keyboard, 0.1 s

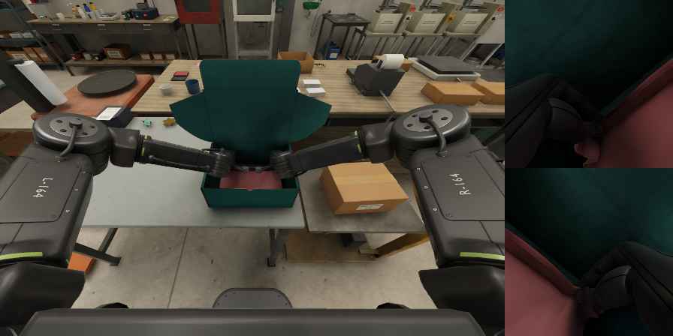R 85 530 450, 0 99 17, 1 -17 99, 0, tips 12 33 105, 18 44 106, 3 43 106, -11 38 102, -23 40 92. L -86 530 451, 0 99 17, 0 17 -99, 0, tips 13 -30 105, 21 -41 105, 6 -42 106, -9 -36 47, -18 -35 43. Base. Head 0 50. Camera 574, 0 77 64, 100 0 0

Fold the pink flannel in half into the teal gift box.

R> f2 L> a1 f2 w1
